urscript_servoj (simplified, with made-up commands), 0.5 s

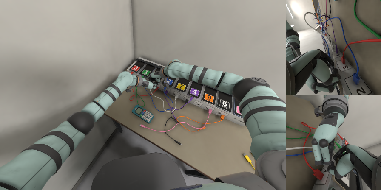R joints 66 54 -67 86 84 -46 9, 597 -164 822, 9 -4 -99, 66 75 3, 0, tips 16 32 90, 15 53 91, 6 38 53. L joints 60 3 -35 52 100 -56 -112, 583 -153 827, 62 -52 -59, 62 78 -5, 4, tips 15 -26 90, 15 -49 91, 5 -37 63. Torso joints 219. Base. Head -9 46. Camera 152 -13 1331, 57 -10 -82, -15 -99 2
right: servoj([1.1565, 0.9419, -1.1642, 1.5029, 1.4743, -0.7949, 0.1565])
right: rq_move(253)
right: set_thumb([0.016, 0.032, 0.090])
right: set_index([0.015, 0.053, 0.091])
right: set_middle([0.006, 0.038, 0.053])
left: servoj([1.0539, 0.0534, -0.6092, 0.9088, 1.7502, -0.9781, -1.9469])
left: rq_move(243)
left: set_thumb([0.015, -0.026, 0.090])
left: set_index([0.015, -0.049, 0.091])
left: set_middle([0.005, -0.037, 0.063])
set_torso([0.219])
set_base([0.000, 0.000, 0.0000])
set_head([-0.1487, 0.7982])

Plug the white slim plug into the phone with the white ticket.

right: servoj([1.1560, 0.9405, -1.1635, 1.4974, 1.4812, -0.7936, 0.1470])
right: rq_move(255)
right: set_thumb([0.017, 0.044, 0.083])
right: set_index([0.017, 0.041, 0.085])
right: set_middle([0.006, 0.038, 0.052])
left: servoj([1.0617, 0.0462, -0.6059, 0.8920, 1.7529, -0.9776, -1.9551])
left: rq_move(255)
left: set_thumb([0.016, -0.030, 0.089])
left: set_index([0.016, -0.044, 0.090])
left: set_middle([0.005, -0.037, 0.060])
set_base([0.000, 0.000, 0.0005])
